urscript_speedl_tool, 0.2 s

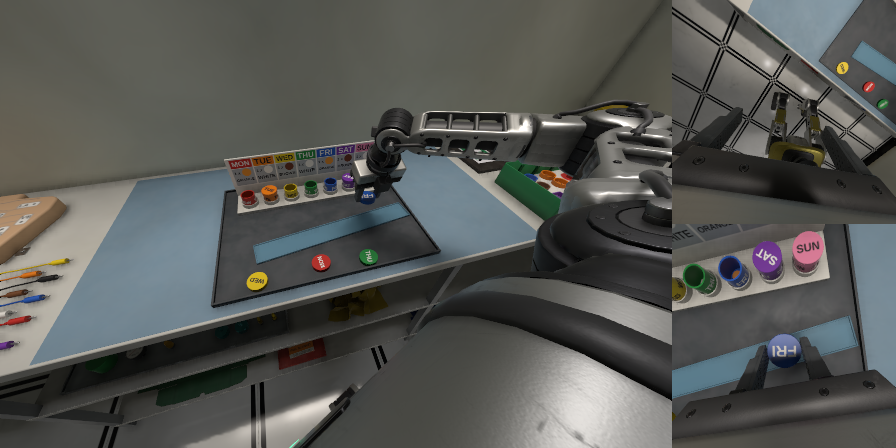R 83 369 466, -11 94 32, 95 0 30, 44. L -282 88 40, 0 100 0, 80 0 60, 110. Base. Head -37 46. Camera 461, 0 72 70, 100 0 0

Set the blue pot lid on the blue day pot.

speedl(in_tool([0.204, -0.092, 0.040, -0.03, 0.00, 0.07]), a=5) # right
rq_move(162) # right
speedl(in_tool([0.000, 0.000, 0.000, 0.00, 0.00, 0.00]), a=5) # left
rq_move(0) # left
set_base([0.000, 0.000, 0.00])
set_head([0.00, 0.00])
